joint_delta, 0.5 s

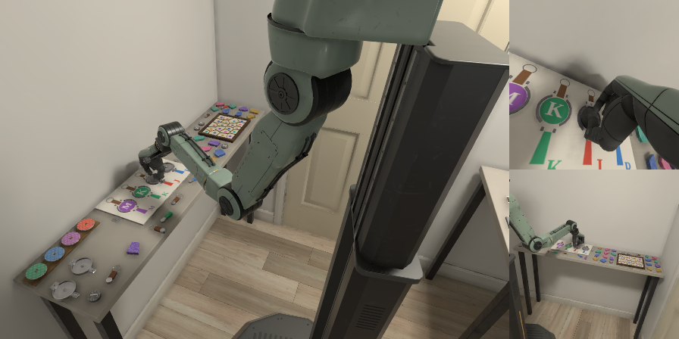R joints 36 19 85 5 -67 -8, 606 -346 23, 0 -1 -100, 88 -48 1, 3, tips 22 40 129, 24 72 131, 8 52 89, -14 49 80. Torso joints 714. Base. Camera 79 523 787, 13 -79 -60, -98 -18 3

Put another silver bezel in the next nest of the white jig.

R408444614443446591501t500499500i500501500m500500500r500500500 B500500500
